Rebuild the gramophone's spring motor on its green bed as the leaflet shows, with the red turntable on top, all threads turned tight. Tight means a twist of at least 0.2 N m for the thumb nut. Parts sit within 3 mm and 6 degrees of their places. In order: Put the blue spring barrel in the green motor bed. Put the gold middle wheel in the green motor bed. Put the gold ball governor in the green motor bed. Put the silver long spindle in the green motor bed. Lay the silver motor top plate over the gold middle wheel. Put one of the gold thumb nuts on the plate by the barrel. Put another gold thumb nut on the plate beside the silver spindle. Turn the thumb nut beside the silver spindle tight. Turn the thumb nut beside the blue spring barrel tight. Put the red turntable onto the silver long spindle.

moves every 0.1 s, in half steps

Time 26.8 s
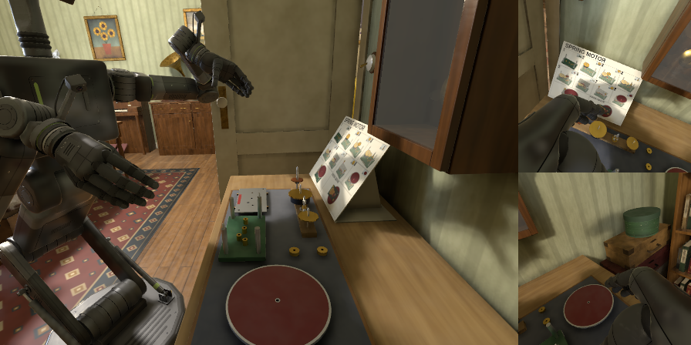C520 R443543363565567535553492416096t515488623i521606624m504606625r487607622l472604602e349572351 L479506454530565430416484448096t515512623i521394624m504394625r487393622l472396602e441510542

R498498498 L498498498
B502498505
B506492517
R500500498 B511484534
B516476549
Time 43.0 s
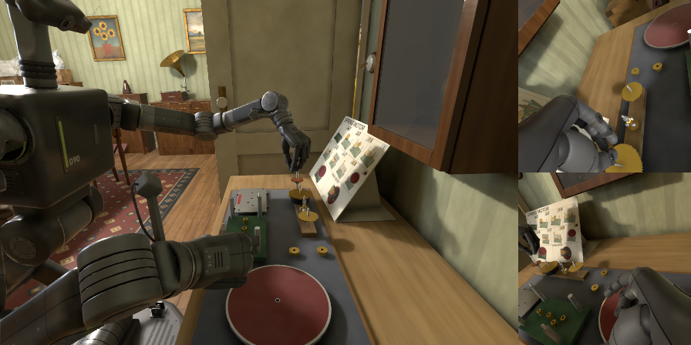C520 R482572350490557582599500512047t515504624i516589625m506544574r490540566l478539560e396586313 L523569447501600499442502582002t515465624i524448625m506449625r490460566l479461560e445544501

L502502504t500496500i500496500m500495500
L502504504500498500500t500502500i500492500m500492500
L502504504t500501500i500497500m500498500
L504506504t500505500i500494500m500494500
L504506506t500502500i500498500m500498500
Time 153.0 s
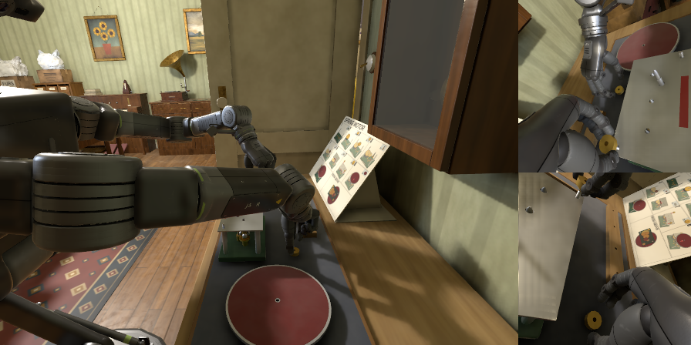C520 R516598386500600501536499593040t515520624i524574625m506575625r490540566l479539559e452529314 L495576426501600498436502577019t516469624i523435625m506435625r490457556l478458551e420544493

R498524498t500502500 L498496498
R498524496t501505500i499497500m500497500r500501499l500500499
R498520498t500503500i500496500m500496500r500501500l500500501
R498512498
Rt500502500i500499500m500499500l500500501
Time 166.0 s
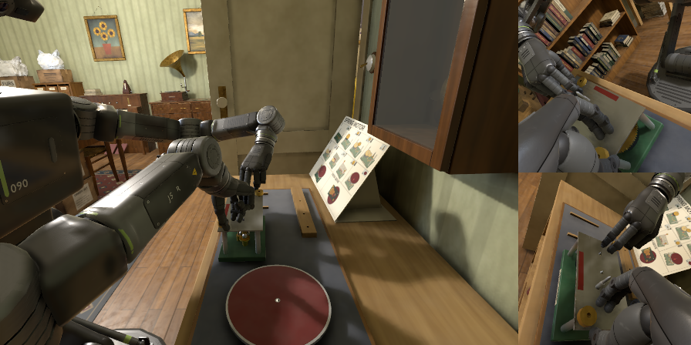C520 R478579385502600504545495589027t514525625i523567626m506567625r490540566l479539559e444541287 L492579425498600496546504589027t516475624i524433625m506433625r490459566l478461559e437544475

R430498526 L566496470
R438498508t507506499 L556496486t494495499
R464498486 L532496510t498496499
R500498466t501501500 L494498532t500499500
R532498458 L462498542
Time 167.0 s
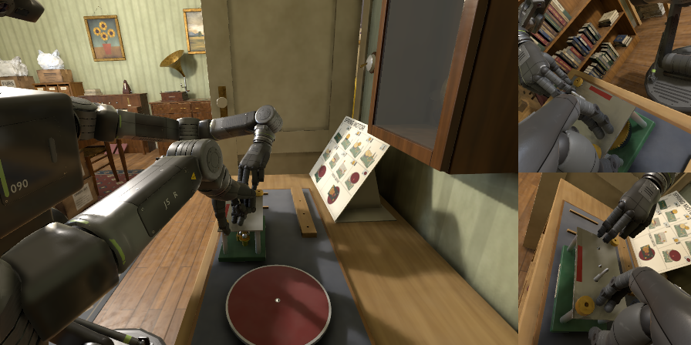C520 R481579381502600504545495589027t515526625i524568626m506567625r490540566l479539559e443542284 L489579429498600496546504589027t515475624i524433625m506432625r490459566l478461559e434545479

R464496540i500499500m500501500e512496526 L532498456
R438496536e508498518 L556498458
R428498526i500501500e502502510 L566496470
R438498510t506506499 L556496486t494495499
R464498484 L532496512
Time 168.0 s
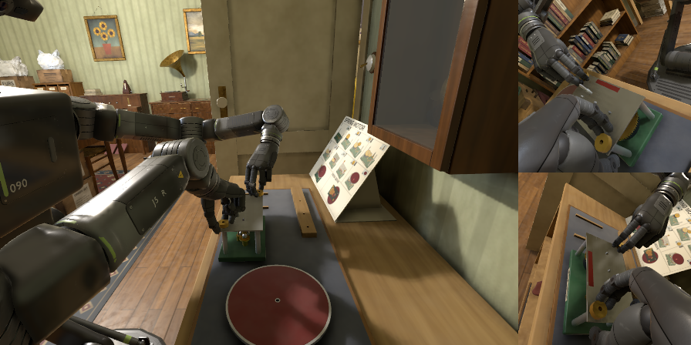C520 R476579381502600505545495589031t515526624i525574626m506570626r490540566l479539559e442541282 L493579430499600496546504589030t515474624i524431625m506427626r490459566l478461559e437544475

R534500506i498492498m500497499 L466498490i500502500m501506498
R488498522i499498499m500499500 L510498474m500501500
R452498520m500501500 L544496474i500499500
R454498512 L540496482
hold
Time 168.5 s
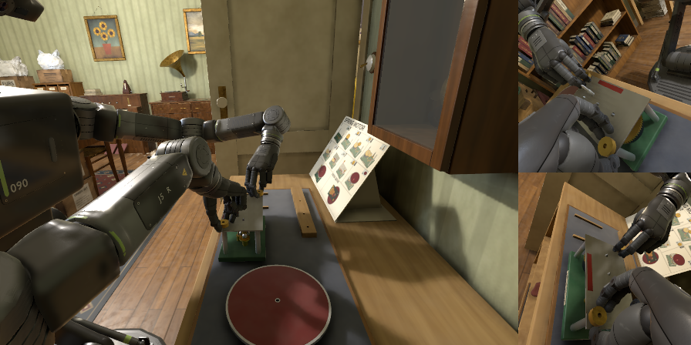C520 R474579384502600504545495589027t515525624i523567625m506568625r490540566l479539559e443542285 L495579426498600496546505589027t515474624i524432625m506432625r490459566l478461559e439544472

L500498498
hold
hold
hold
R480498508e504494504 L516498488
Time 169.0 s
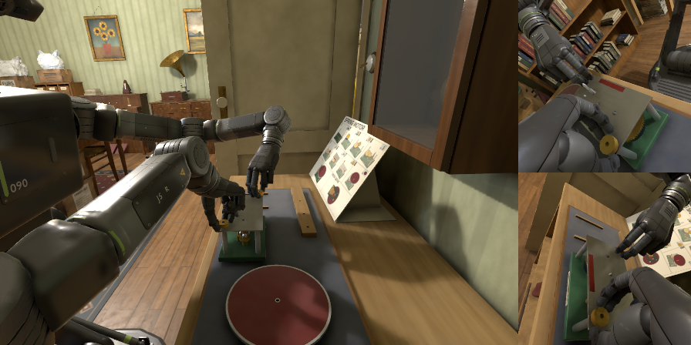C520 R474579384502600504545495589027t515525624i523567625m506568625r490540566l479539559e443542285 L496579426498600496546504589027t515474624i524432625m506432625r490459566l478461559e440544471

R466498512 L530498484
R478498494 L518496502
R506498468 L490496530e490492520
R538498462 L456498538
R560498468m499494499 L436498530i500505499
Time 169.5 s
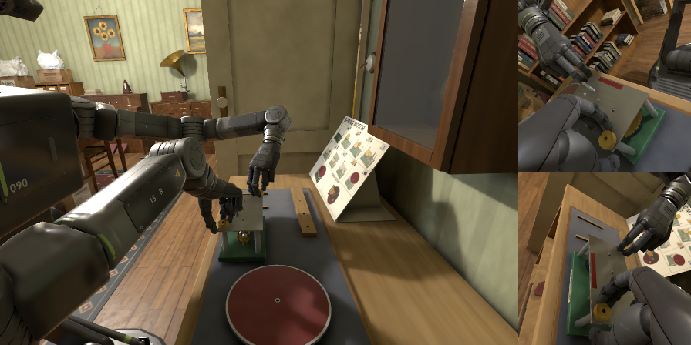C520 R474579381502600505544495589032t515525624i525574626m507572626r490540566l479539559e442541282 L494579429498600496546504589030t515474624i524430625m506427627r490459566l478461559e440542472

R558500486i500496500m499491498 L440500512i499506499
R536500508i499492499m500497499 L464498488i500501500m500505498
R498498532i500498500m500499500 L500498464
R466498540m500501500 L532498456
R440498536i500501500 L556498460m500499500
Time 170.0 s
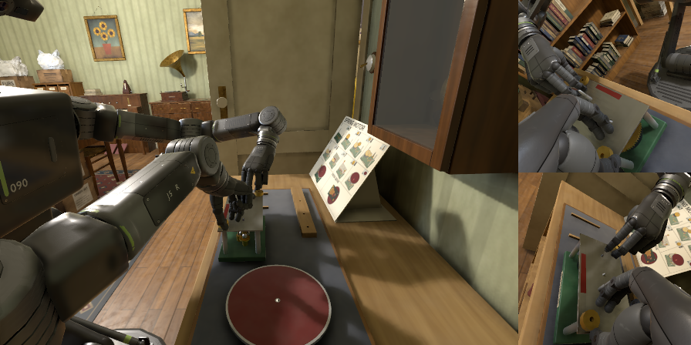C520 R477579386502600504545496589029t511523624i524567625m506567625r490540566l479539559e444541287 L493580424498600496546504589029t520477625i524432625m506433625r490459566l478461559e437545474

R428498526m500501500 L566496470
R436498508t506506500 L556496486
R464498484t503505500 L530496510
R502498466t500502500 L494498534
R532498458 L462498542
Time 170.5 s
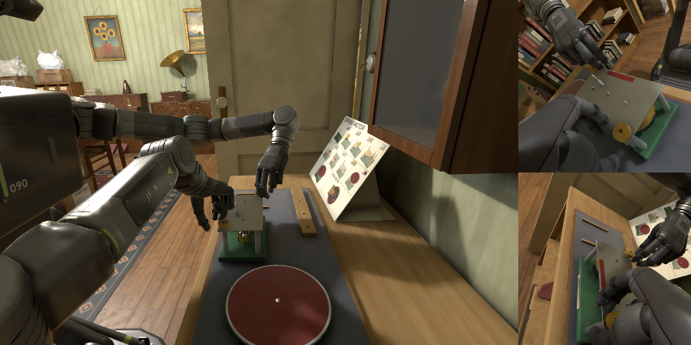C520 R468579384502600505545495589027t515526624i524568625m507570625r490540566l479539559e443542285 L501579425498600496546504589028t515474624i524431625m506432625r490459566l478461559e444541465

R558498460t500499500e494486478 L438498540e454516572
R572500466 L428500532
R560500486m499491498 L440500512i499506499m501503500
R534498508i498492499m500497500 L464500486i500501500m501506499
R496496532i500498500m500499500 L500498464m500502500
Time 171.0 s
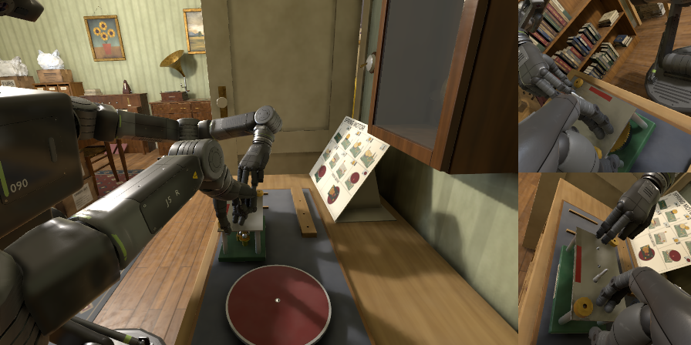C520 R481579382502600504545495589027t515526624i524567625m506567625r490540566l479539559e443540284 L488580428498600496546504589027t515474624i524432625m507432625r490459566l478461559e434545478

R464498540m500501500 L532496456
R440498538m500501500 L558496458
R430498526t501501500 L566498470t499500500
R436498508t506506500 L556498486t494495499
R462500484 L530496512
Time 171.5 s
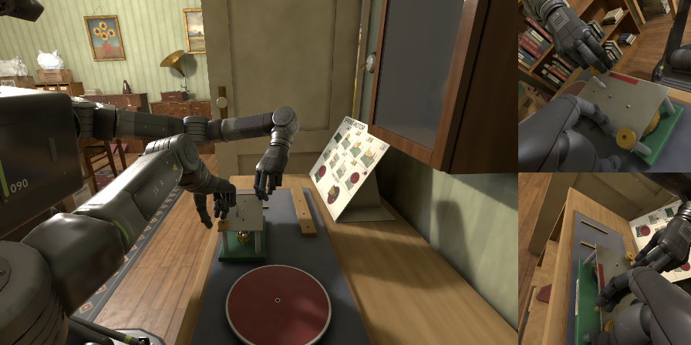C520 R468579388502600504545495589027t515525624i524567625m506568625r490540566l479539559e444542287 L502580422497600496546505589027t515475624i524432625m506432625r490459566l478461559e444542464

R500498466 L494496532
R532498458 L464496542
R558498460 L440500540t501500500e454516570
R572500466 L430500532
R562500486m499490498 L440500512i499506499m501503499
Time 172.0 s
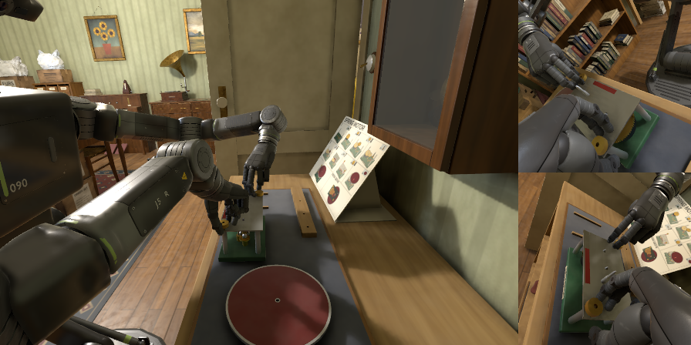C520 R478579380502600504545495589029t515526624i525571626m506569625r490540566l479539559e442541282 L491580430499600496546504589029t515474624i524431626m506430626r490459566l478461559e437544475

R536498508i498492499m500497500 L464498488m501506498
R496496532i499498500m500499500e514492528 L500498464i499500500m500501500
R464498540m500501500 L532498454i500499500
R440498536i500501500 L556498458
R430498526t501500500 L564498470
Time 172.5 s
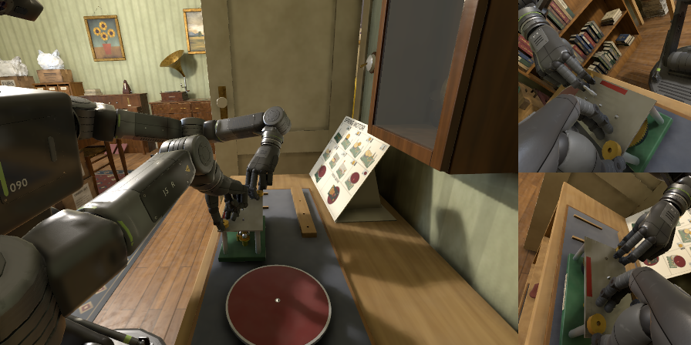C520 R473579387502600504545496589033t510520625i524567626m506567625r490540566l479539559e444540287 L496580423498600496545504589033t519480625i523432625m506432625r490459566l478461559e440544471

R436498510t507505500 L554496488t494495500
R462500486t503504499 L532496512t497496500
R500500464 L496498534t499499500
R532498458 L462498540
R558496460t499500500 L438498540
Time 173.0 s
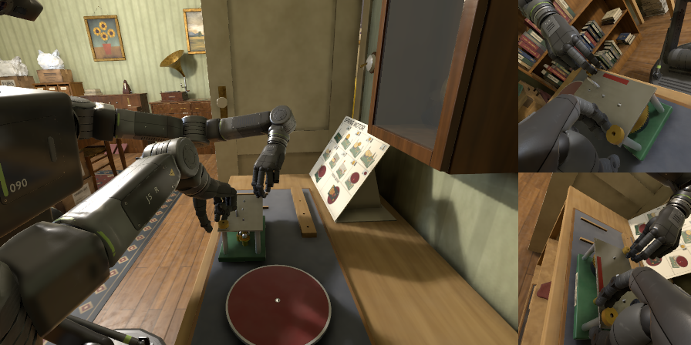C520 R471579383502600505544495589031t516526624i524568625m508576627r490540566l479539559e442541283 L498579427498600496546504589030t515474624i523426626m506432626r490459566l478461559e442542468

R572498466 L428500532i501505500e448518572
R560500486m499491498 L440500512i500506499e462512552
R534500506i498492498m500497499 L466498488i500502500m501506498e482506522
R486498522i499498499m500499500 L510498474m500501499
R452496522m500501500 L544496474i500499500
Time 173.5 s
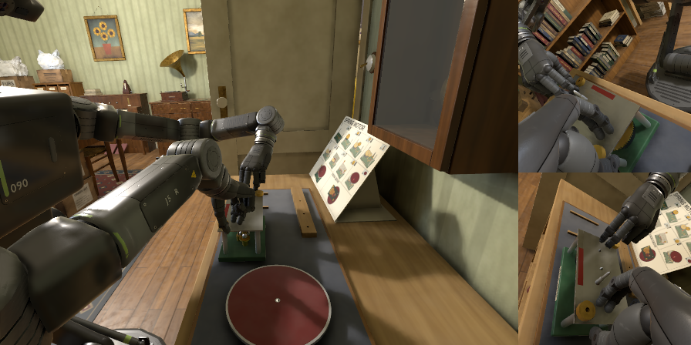C520 R480579382502600504545495589026t515526624i523567625m506567625r490540566l479539559e443541284 L490580428498600496546504589026t515474624i524433625m507433625r490459566l478461559e435545477

R454498514e502498502 L540498482
Ri500500501
L500498500
hold
hold
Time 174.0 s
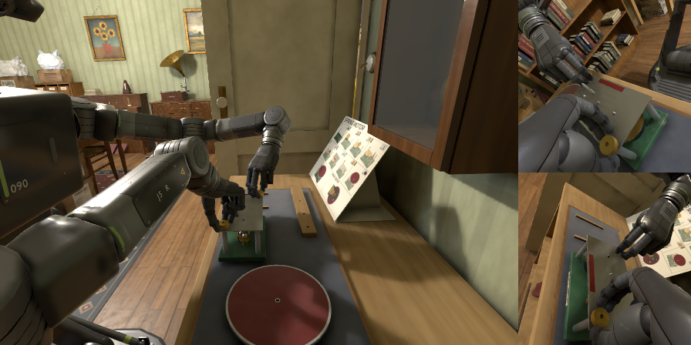C520 R474579384502600504545495589027t515526624i523567626m506568625r490540566l479539559e443540285 L495580426498600496546504589027t515474624i524432625m506432625r490459566l478461559e440543472

R480498506 L516498488
R466498512 L530498484
R478500494 L518496502
R506498470 L490496528
R538498462 L458498538
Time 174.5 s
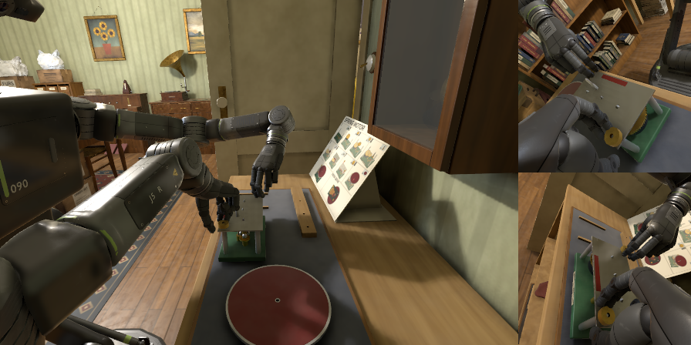C520 R472579383502600505545495589031t515526624i523568626m507575627r490540566l479539559e442541283 L498580427498600496546504589030t515474624i524426626m506432625r490459566l478461559e442542469

R560500468m499494499 L436498530i500505499
R558500484m499491498 L440500512i500506499m501503500
R534498508i499492498m500497499 L464500488i500501500m501506499
R498496532i500498499m501500500 L500498464m500501500e512498486
R466498540i501500500 L532496456e534488456
